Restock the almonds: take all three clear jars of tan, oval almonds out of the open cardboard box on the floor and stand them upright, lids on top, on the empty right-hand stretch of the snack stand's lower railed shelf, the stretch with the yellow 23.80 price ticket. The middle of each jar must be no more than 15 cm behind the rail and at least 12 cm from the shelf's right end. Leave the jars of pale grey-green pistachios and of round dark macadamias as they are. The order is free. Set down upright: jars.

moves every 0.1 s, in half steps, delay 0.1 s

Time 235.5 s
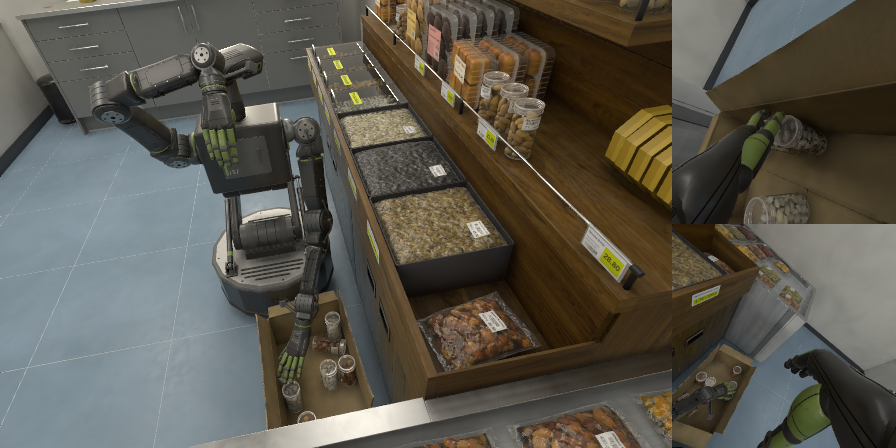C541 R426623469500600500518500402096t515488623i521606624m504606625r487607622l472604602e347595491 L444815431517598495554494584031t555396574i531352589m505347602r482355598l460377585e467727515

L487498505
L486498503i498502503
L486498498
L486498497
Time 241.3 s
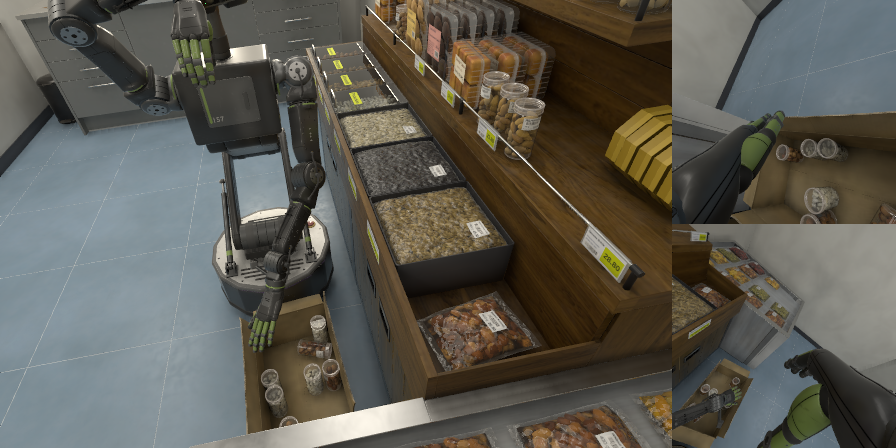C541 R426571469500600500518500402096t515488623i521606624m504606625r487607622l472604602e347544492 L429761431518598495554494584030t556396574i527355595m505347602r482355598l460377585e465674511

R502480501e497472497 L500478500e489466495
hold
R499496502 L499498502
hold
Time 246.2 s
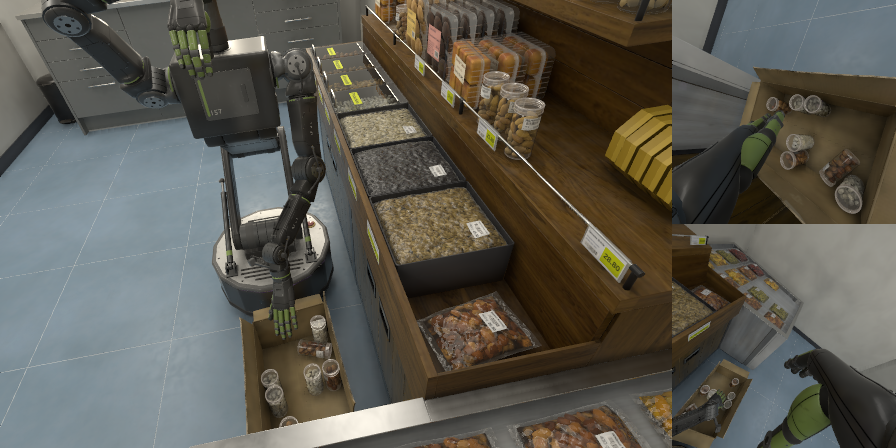C541 R426568469500600500518500402096t515488623i521606624m504606625r487607622l472604602e347540492 L442765450531592525521468592030t556396574i527355595m505347602r482355598l460377585e465674519

L525506566519474486500
L524502568519472484500
L520500567519472484500
L520498568519474484500
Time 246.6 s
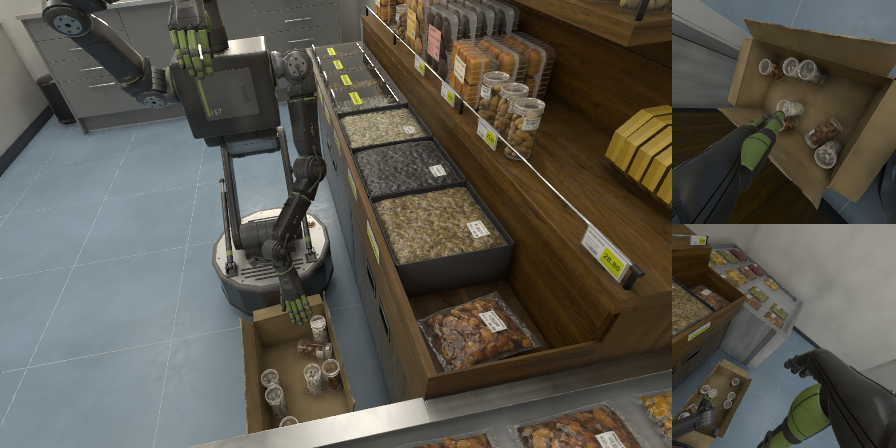C541 R426568469500600500518500402096t515488623i521606624m504606625r487607622l472604602e347540492 L448766465533583544498454589030t556396574i527355595m505347602r482355598l460377585e466677524

L515494569519474484500
L513492570519472484500
L508490570519472486500
L507490572519474486500
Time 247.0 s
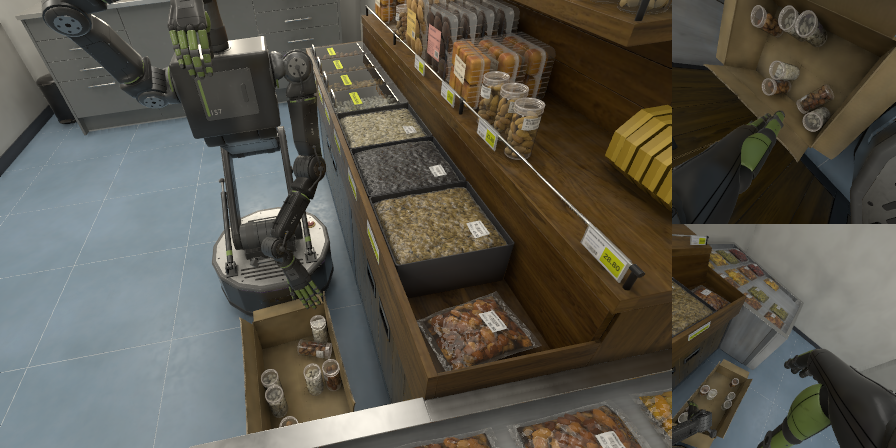C541 R426568469500600500518500402096t515488623i521606624m504606625r487607622l472604602e347540492 L451765481530572563474443578030t556396574i527355595m505347602r482355598l460377585e465679528

L504488571519474484500
L500486569521474485500
L497484559518478488500
L497486549513480490500
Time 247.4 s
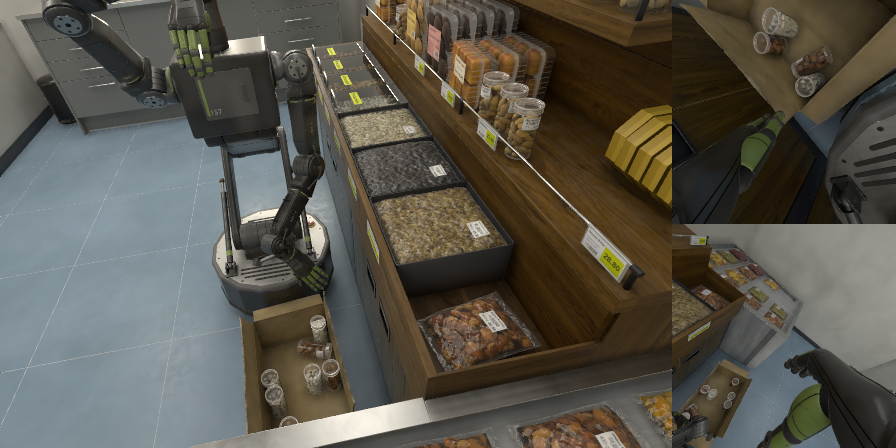C541 R426568469500600500518500402096t515488623i521606624m504606625r487607622l472604602e347540492 L452762497522559578453437561030t556396574i527355595m505347602r482355598l460377585e464681533

L496490535509486493500e501502507
L497492523509492495500
L499494508
L499498502
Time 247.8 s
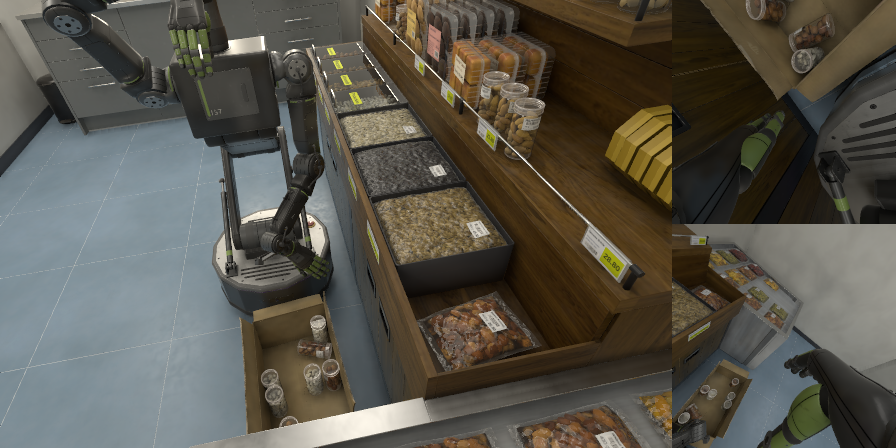C541 R426568469500600500518500402096t515488623i521606624m504606625r487607622l472604602e347540492 L451760506516551584442436550030t556396574i527355595m505347602r482355598l460377585e463681536

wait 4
L500500500
hold
hold
hold
R500500500 L500500500
R500508500e500510500 L500508500e500508500
R500522500e500524500 L500522500e500524500
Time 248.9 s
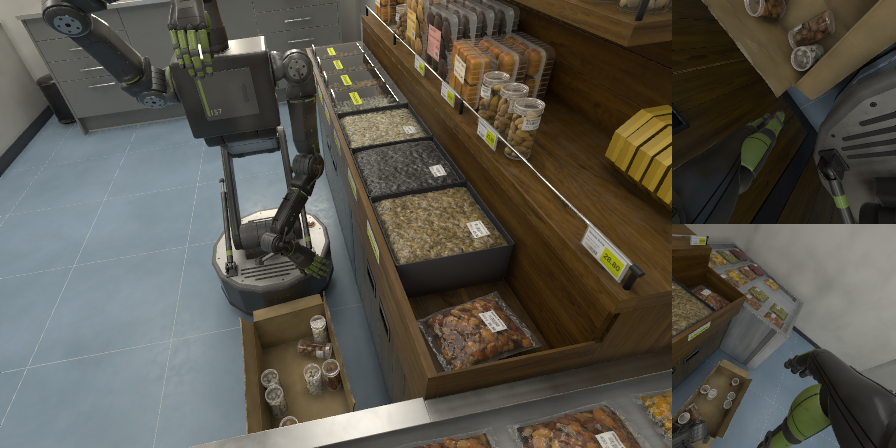C541 R426568469500600500518500402096t515488623i521606624m504606625r487607622l472604602e347541491 L451760506516551585442435550030t556396574i527355595m505347602r482355598l460377585e463682535

R499536502e500538500 L500536500e498536499
R499548502e499544497 L500548500e497540497
R500550500e499544497 L500550500e496540494
R500546500e499542497 L500546500e497540497
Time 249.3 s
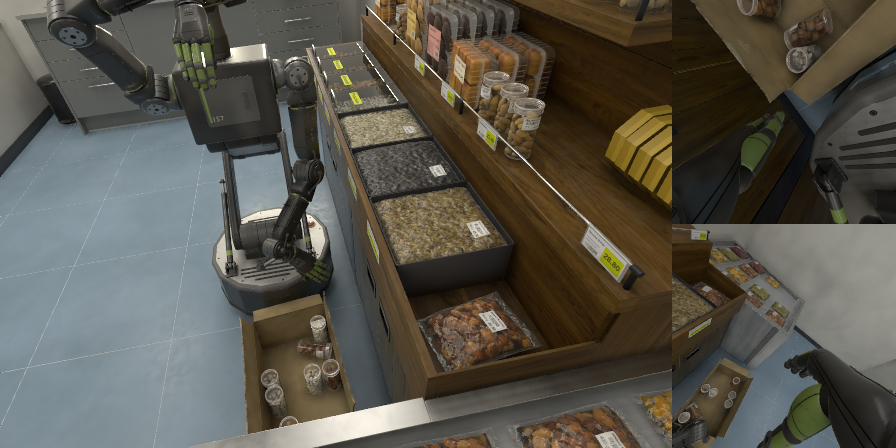C541 R426576469500600500518500402096t515488623i521606624m504606625r487607622l472604602e347547491 L451768506516551585442435550030t556396574i527355595m505347602r482355598l460377585e463688535

R500538500e500540500 L498538499e500540500
R500538500e500540500 L500538500e501540503
R500536500e502540501 L502536501e501542503
R500536500e500540500 L500536500e501542503
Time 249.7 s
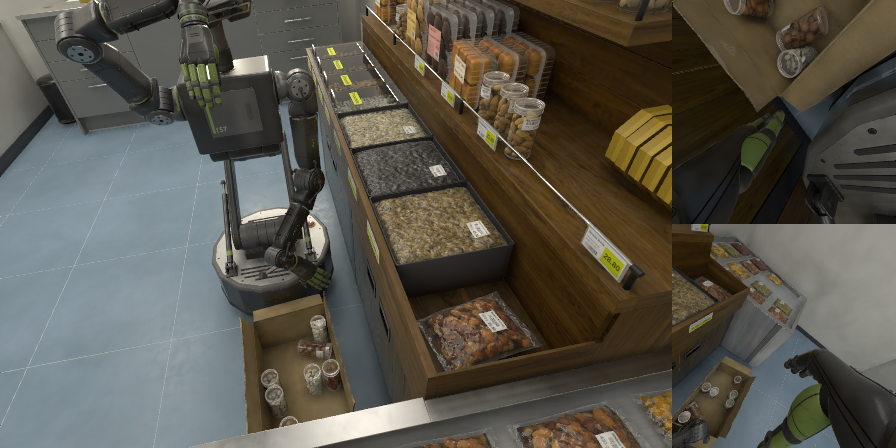C541 R426586469500600500518500402096t515488623i521606624m504606625r487607622l472604602e347557491 L451778506516551585442435550030t556396574i527355595m505347602r482355598l460377585e462697534

R500538500e500540500 L500538500e502542501
R500534500e501540503 L500534500e503542503
R500520500e502530505 L500520500e506536507
hold
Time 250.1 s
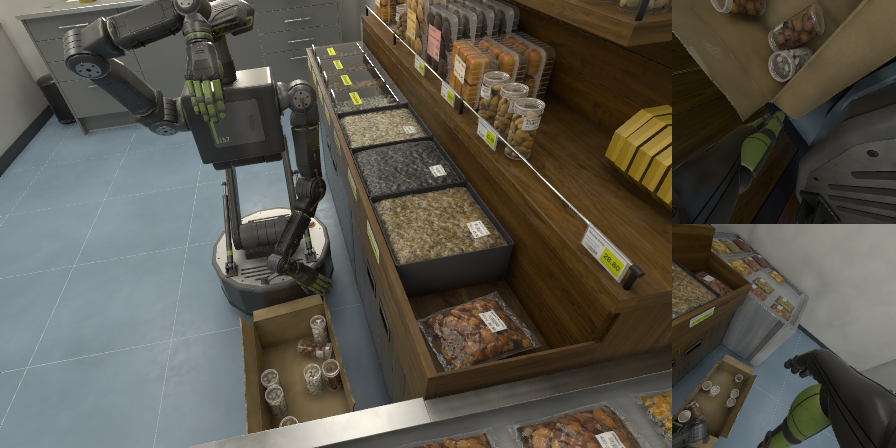C541 R426595469500600500518500402096t515488623i521606624m504606625r487607622l472604602e347567491 L451787506516551585442435550030t556396574i527355595m505347602r482355598l460377585e463708536

L500500500
hold
hold
R500500500
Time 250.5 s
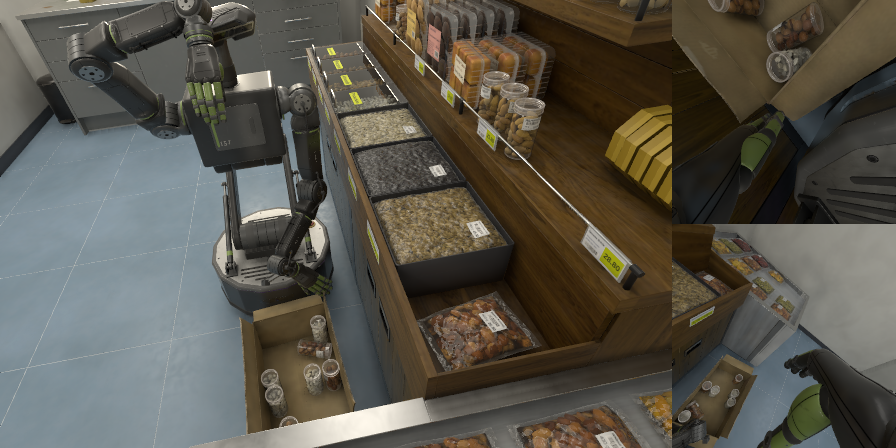C541 R426595469500600500518500402096t515488623i521606624m504606625r487607622l472604602e347567492 L451787506516551585442435550030t556396574i527355595m505347602r482355598l460377585e463708536

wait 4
L500500494
L501498487
L501498481
L501500481500498500500
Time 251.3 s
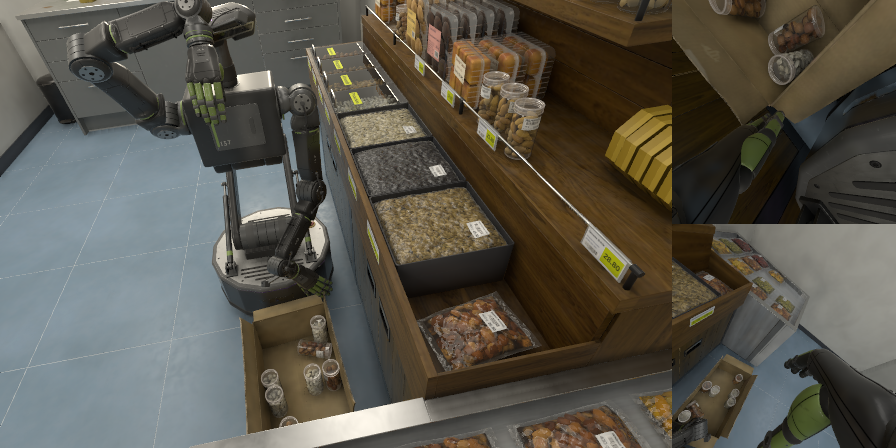C541 R426595469500600500518500402096t515488623i521606624m504606625r487607622l472604602e347567492 L452787504516551585442435550030t556396574i527355595m505347602r482355598l460377585e463708534

L502500479
L505498476
L507498473m501497496
L505498472e501490472
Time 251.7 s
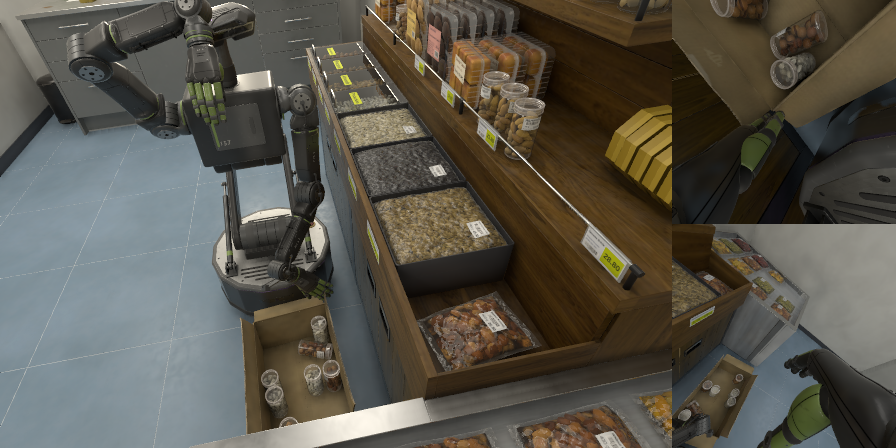C541 R426595469500600500518500402096t515488623i521606624m504606625r487607622l472604602e347567492 L452787500515550585442435549029t556396574i527355595m504350605r482355598l460377585e461706529

L503498476m500495495e504490474
L505498478m500496495e505490478
L505498483m500496495e503492482
L504498484m500496495e503492486
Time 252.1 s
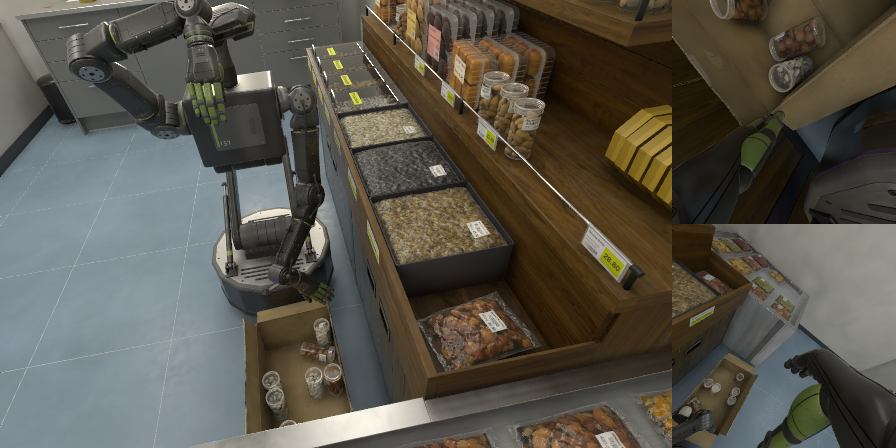C541 R426595469500600500518500402096t515488623i521606624m504606625r487607622l472604602e347567492 L453787497515550585442435548029t556396574i527355595m504350606r482355598l460377585e462704525

L503496493m501494493e509496495
L500496506m501495494e512504507
L498494516
L496494520
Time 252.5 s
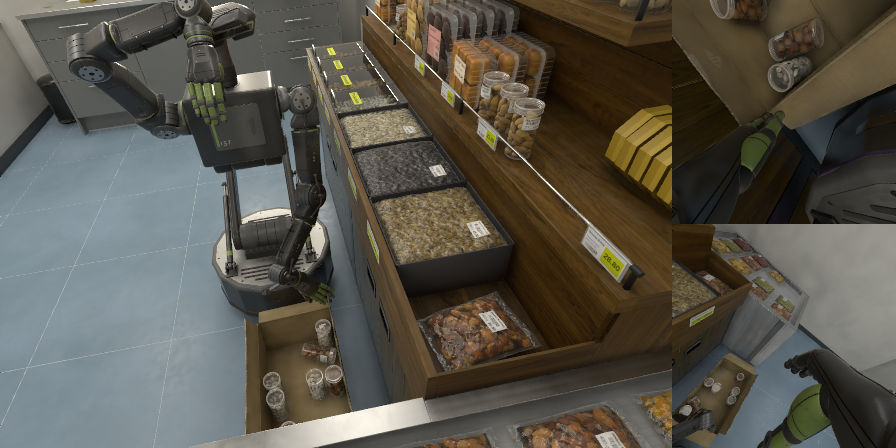C541 R426595469500600500518500402096t515488623i521606624m504606625r487607622l472604602e347567492 L453787497515550585442435549032t556396574i527355595m505345599r482355598l460377585e463704524

L498496514m499502502
Lm499503503
Lm500502503
hold
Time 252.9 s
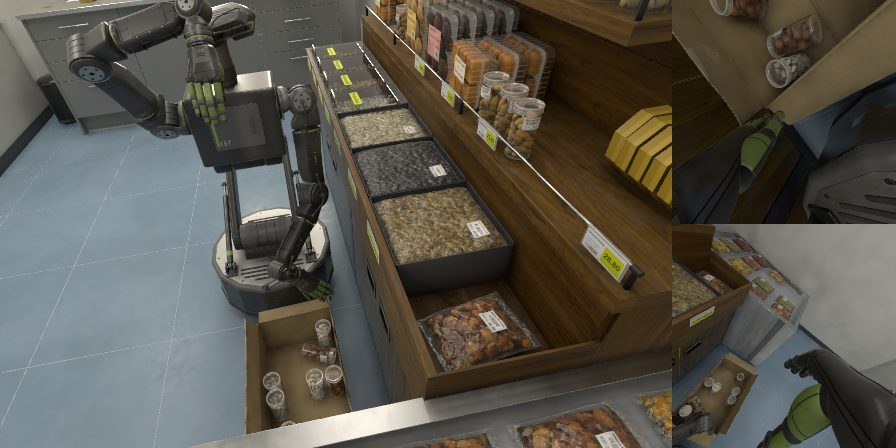C541 R426595469500600500518500402096t515488623i521606624m504606625r487607622l472604602e347567491 L453786499516551585442435549031t556396574i527355595m504346601r482355598l460377585e465705527

Lm500501501
hold
hold
hold
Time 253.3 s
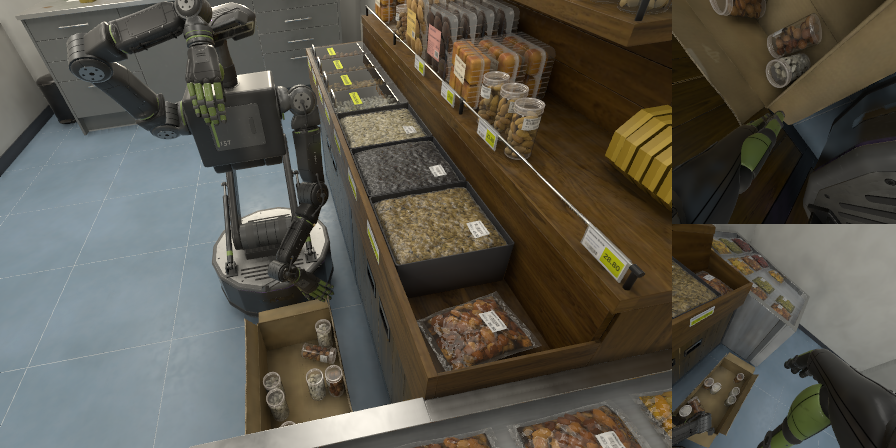C541 R426595469500600500518500402096t515488623i521606624m504606625r487607622l472604602e347567492 L453786499516551585442435549030t556396574i527355595m504347602r482355598l460377585e465705527

hold
R500496500 L500496500
R500490500e501492498 L500490500e502490501
R500480500e499480497 L500480500e500478500
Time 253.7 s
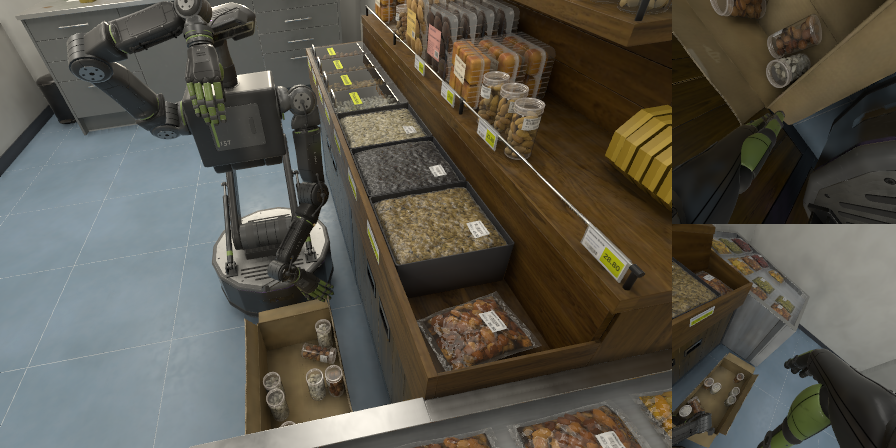C541 R426594469500600500518500402096t515488623i521606624m504606625r487607622l472604602e347566491 L453785499516551585442435549030t556396574i527355595m504347602r482355598l460377585e465705527

R500470500e498468499 L500468500e498466499
R500460500e500460500 L500458500e502460501
R499450502e501458503 L500452500e505460504
R499448502e503458503 L499450502e507462505
